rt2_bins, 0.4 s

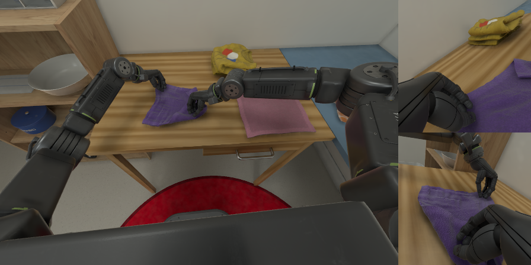R 509 -22 802, -22 33 -92, 77 64 5, 6, tips 13 30 105, 18 49 105, 4 49 105, -10 49 102, -23 51 91. L 666 100 797, -7 -35 -94, -89 45 -10, 5, tips 13 -31 104, 17 -48 105, 3 -48 105, -11 -50 102, -23 -51 92. Base. Head -6 57. Camera 122 -7 1264, 54 -5 -84, -10 -100 0

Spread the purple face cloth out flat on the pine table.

0 116 119 128 128 128 128 234 128 128 128 128 128 128 128 128 128 128 128 128 128 128 128 128 128 128 128 128 128 237 128 128 128 128 128 128 128 128 128 128 129 127 128 128 128 128 128 128 128 128
